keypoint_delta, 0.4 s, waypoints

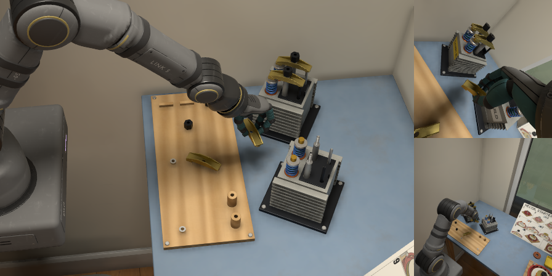R 90 968 831, 0 100 0, 93 0 37, 14, tips 13 26 104, 20 52 106, 5 53 105. Base. Camera 1071, 0 77 64, 100 0 0

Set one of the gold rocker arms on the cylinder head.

R577418419514499500484499501t501511497i499494498m500495498 B500500500
